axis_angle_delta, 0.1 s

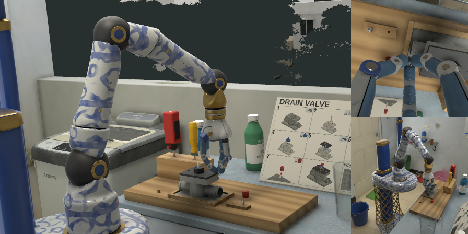R 447 -72 1017, 1 1 -100, 11 99 1, 5, tips 0 -11 147, 9 5 146, -8 5 147. Base. Camera -616 -1197 1491, 62 76 -20, 76 -64 -7

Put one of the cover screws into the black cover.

position: 0.1 2.4 1.7; rotation: 0.00 -0.01 1.00 8.0; gripper: 0.0; thumb: 0.0 0.5 -0.2; index: -0.6 -0.4 -0.4; middle: 0.6 -0.4 -0.4
base: 0.0 0.0 0.0
